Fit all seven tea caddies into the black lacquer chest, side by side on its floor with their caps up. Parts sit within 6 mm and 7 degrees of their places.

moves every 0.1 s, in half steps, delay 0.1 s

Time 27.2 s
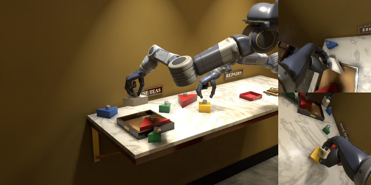C518 R589628629500600500400500505036t515521624i524572625m506573625r490540566l479539560e690587646 L491614595500600500596500474015t515471624i524441625m507439625r490458556l478458551e538564513

L496550478e511522494
L501540496e509516502
L503524500e505510504
L503510500
hold
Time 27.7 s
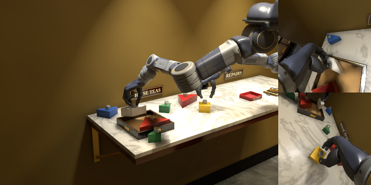C518 R589628629500600500400500505036t515521624i524572625m506573625r490540566l479539560e690587646 L490624591500600500597500477015t515471624i524441625m507439625r490456556l478458551e541568509

hold
hold
L503502500499498502500
L501510498
L501528498
L502540501
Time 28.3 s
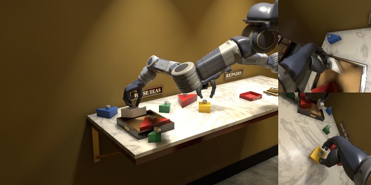C518 R589628629500600500400500505036t515521624i524572625m506573625r490540566l479539560e690587646 L490625591500600499598500478015t515471624i524441625m507439625r490456556l478458551e541569510

L502532501
L502518501
L502506501
L503500500
hold
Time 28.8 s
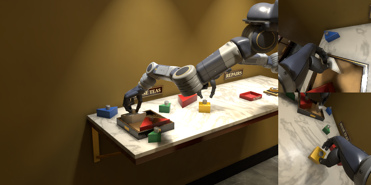C518 R589628629500600500400500505036t515521624i524572625m506573625r490540566l479539560e690587646 L490633591500600499598500478015t515471624i524441625m507439625r490456556l478458551e543572511

hold
Lt502485496i498508498m499507497
L501498498500498500500t501495499i499503499m500503499
Lt500501500i500499500m500499500
L503494500t500502500i500498500m500498500
L503484500t500503500i500497500m500496500
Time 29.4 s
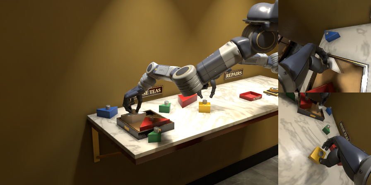C518 R589628629500600500400500505036t515521624i524572625m506573625r490540566l479539560e690587646 L489633591500600499598500479017t516472624i524440626m506439625r490456556l478458551e543572511

L504470501t500504500i500496500m500496500e491484498
L518454510t500508500i500488500m500490500r500502504l500501504e489480504
L534446525500498500500t500505500m500492500r500501504l500501503e490482515
L559458544500494500500r500501504l501502506e492490536
L579476562500490500500l501501503e498498557
